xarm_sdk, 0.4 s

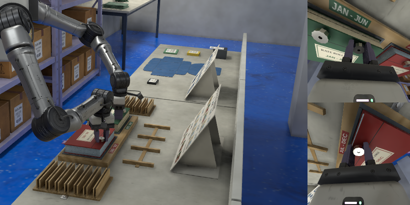R 370 -159 84, 0 0 -100, -99 -16 0, 26. L 475 91 84, 0 0 -100, -15 -99 0, 27. Base. Camera 180 -1899 862, 21 92 -33, 98 -20 6
right.set_servo_cartesian([369.7, -159.2, 84.4, -180.0, 0.0, -80.9])
right.set_gripper_position(239)
left.set_servo_cartesian([475.5, 91.0, 84.3, -179.8, 0.2, -8.6])
left.set_gripper_position(245)
base.move(0.0, 0.0, 0.0)

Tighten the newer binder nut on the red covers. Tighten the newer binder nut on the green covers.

right.set_servo_cartesian([370.7, -159.4, 84.4, -180.1, 0.0, -85.5])
right.set_gripper_position(2)
left.set_servo_cartesian([475.9, 90.7, 84.5, -179.9, 0.3, -13.0])
left.set_gripper_position(1)
